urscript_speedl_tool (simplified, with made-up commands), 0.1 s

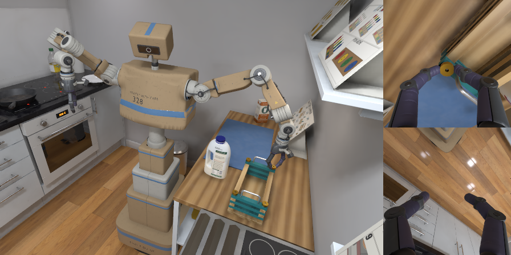R -558 506 1016, 0 100 0, 32 0 -95, 62, tips 0 -40 146, 0 39 147. L 477 708 885, 0 100 0, -94 0 -35, 21, tips 0 19 146, 0 -18 147. Base. Camera 837, 4 50 87, 100 -7 0

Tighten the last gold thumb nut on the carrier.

right: speedl(in_tool([0.000, 0.000, 0.000, 0.00, 0.00, 0.00]), a=5)
right: rq_move(130)
right: set_thumb([0.000, 0.000, 0.000])
right: set_index([0.000, 0.000, 0.000])
left: speedl(in_tool([0.004, 0.003, -0.005, 0.00, 0.00, -2.21]), a=5)
left: rq_move(203)
left: set_thumb([0.000, 0.000, 0.000])
left: set_index([0.000, 0.000, 0.000])
set_base([0.000, 0.000, 0.00])
